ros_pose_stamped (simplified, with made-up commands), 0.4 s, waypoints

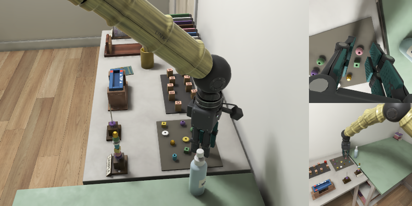R 840 -500 56, -1 1 -100, -96 -26 0, 30. Base. Camera 331 -836 691, 54 56 -63, 70 -71 -2
pose: {position: {x: 0.8395, y: -0.4997, z: 0.0561}, orientation: {x: -0.794, y: 0.607, z: 0.004, w: 0.000}}
gripper: {position: 0.0305}
base: {forward: 0.0000, left: 0.0000, turn_left: 0.000}

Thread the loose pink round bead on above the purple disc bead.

pose: {position: {x: 0.8388, y: -0.5005, z: 0.0247}, orientation: {x: -0.794, y: 0.607, z: 0.004, w: 0.000}}
